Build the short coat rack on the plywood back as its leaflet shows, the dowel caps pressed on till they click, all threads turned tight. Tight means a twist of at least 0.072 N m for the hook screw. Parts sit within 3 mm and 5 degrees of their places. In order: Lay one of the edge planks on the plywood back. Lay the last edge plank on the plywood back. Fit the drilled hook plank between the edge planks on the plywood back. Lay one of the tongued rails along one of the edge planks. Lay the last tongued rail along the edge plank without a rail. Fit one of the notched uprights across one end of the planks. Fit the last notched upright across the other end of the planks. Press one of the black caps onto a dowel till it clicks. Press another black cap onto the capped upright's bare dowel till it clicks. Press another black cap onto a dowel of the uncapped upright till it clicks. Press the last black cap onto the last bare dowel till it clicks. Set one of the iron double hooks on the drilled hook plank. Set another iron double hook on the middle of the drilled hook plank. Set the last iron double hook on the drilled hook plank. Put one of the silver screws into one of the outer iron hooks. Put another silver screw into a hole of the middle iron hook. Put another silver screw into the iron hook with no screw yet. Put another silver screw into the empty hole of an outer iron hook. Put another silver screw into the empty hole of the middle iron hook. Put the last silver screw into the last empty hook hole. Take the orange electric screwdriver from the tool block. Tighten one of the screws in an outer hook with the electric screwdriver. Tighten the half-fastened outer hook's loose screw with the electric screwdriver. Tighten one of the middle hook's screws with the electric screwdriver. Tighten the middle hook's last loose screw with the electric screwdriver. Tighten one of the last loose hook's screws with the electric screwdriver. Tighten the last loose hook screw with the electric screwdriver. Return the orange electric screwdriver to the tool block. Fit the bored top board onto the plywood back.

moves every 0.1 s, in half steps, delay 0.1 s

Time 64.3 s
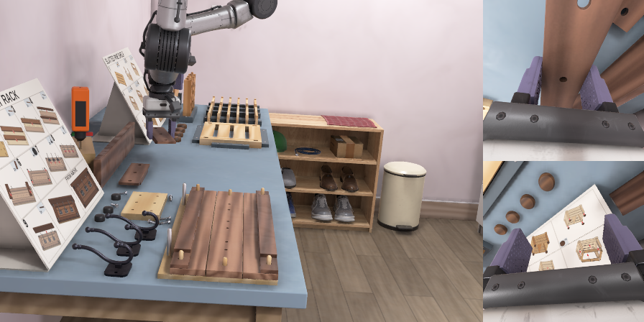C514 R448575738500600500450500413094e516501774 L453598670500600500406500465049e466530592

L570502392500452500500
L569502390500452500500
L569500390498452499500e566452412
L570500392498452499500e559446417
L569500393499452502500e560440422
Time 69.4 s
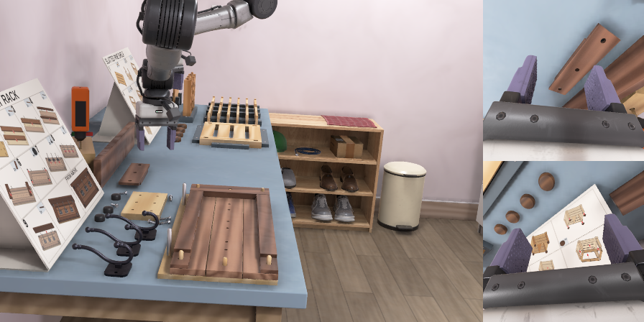C514 R448575738500600500450500413094e516501774 L452594626500600500404500471063e467514553

L450500534500536500500
L472500518500520500500
L489500507
hold
L500500500500500500500
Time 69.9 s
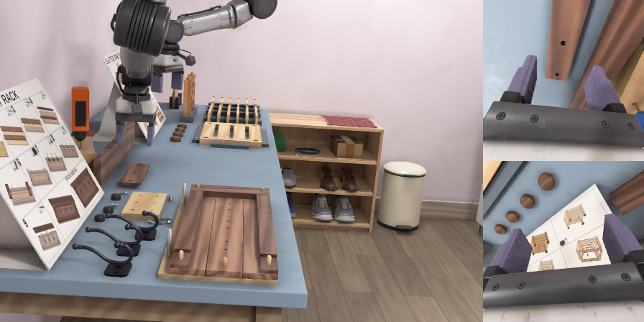C514 R448575738500600500450500413094e516501774 L440594634500600500400500500063e455517559

hold
hold
L500516500
L500534500
L502554501
L502566501e495514527
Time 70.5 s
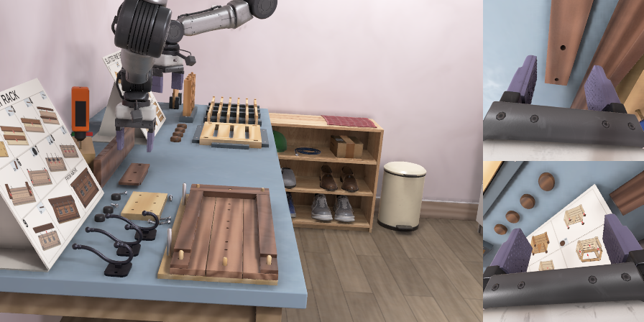C514 R448575738500600500450500413094e516501774 L440599634500600500400500500063e455518561

L500566500
L498558499
L501544498
L501528498
L500514500
